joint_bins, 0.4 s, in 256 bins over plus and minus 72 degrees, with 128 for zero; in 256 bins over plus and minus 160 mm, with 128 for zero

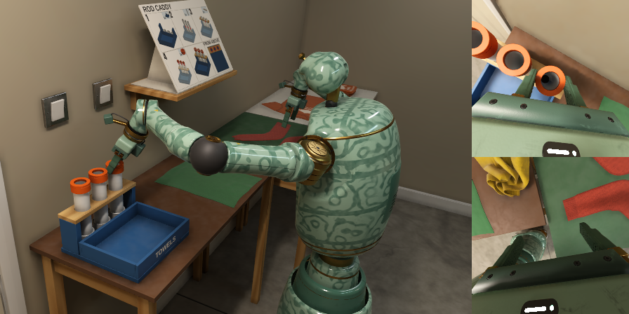R joints 11 74 29 135 -149 147 160, 357 -398 174, 19 1 -98, 1 -100 -1, 110. L joints 125 57 -108 88 104 -85 74, 642 400 208, 49 15 -86, 29 -96 -1, 52. Torso joints 243. Base. Camera -163 1321 805, 37 -83 -42, -90 -43 7

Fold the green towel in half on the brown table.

127 128 129 128 128 128 128 255 129 128 128 127 130 127 127 148 128 128 128 128
